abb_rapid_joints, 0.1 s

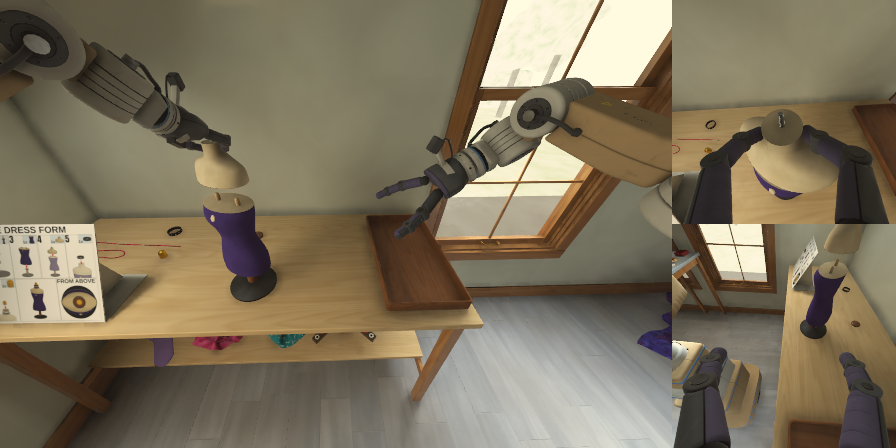R joints 107 26 -91 53 -69 57 133, 499 -115 399, -7 82 -56, 100 7 -2, 126, tips 0 -75 146, 0 74 147. L joints 117 34 -85 77 -73 -21 -141, 638 283 487, 82 0 -57, 0 -100 0, 39, tips 0 26 145, 0 -29 146. Torso joints 518. Base. Camera 109 -2 644, 81 0 -58, 0 -100 0
T_ROB_R: MoveAbsJ [106.6,26.0,-91.1,53.3,-69.3,56.7,132.8], vmax, fine, tool0;
T_ROB_R: g_MoveTo 126.1;
T_ROB_R: Set_thumb [0.0,-75.2,145.8];
T_ROB_R: Set_index [0.0,73.9,146.7];
T_ROB_L: MoveAbsJ [117.0,33.7,-84.8,76.8,-72.7,-20.6,-141.2], vmax, fine, tool0;
T_ROB_L: g_MoveTo 38.7;
T_ROB_L: Set_thumb [0.0,26.4,145.3];
T_ROB_L: Set_index [0.0,-28.9,146.3];
Set_torso [518.3];
Set_base [0.0,0.0,0.0];

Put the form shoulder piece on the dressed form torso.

T_ROB_R: MoveAbsJ [106.6,25.9,-91.1,53.3,-69.3,56.6,132.9], vmax, fine, tool0;
T_ROB_R: Set_thumb [0.0,-75.1,145.8];
T_ROB_R: Set_index [0.0,74.6,147.0];
T_ROB_L: MoveAbsJ [117.1,33.8,-84.8,76.8,-72.7,-20.5,-141.3], vmax, fine, tool0;
T_ROB_L: g_MoveTo 24.0;
T_ROB_L: Set_thumb [0.0,-4.7,132.3];
T_ROB_L: Set_index [0.0,19.0,120.4];
Set_base [-2.0,-18.9,0.9];
